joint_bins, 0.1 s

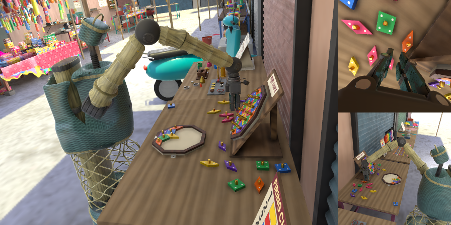R joints 138 12 19 88 -29 -58 22, 824 -190 84, -3 -5 -100, 2 -100 5, 19. Torso joints 460. Base. Camera 621 -1534 707, -11 91 -41, 99 5 -15

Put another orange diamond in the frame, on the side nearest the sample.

124 127 126 123 127 127 126 36 128 128 128 128
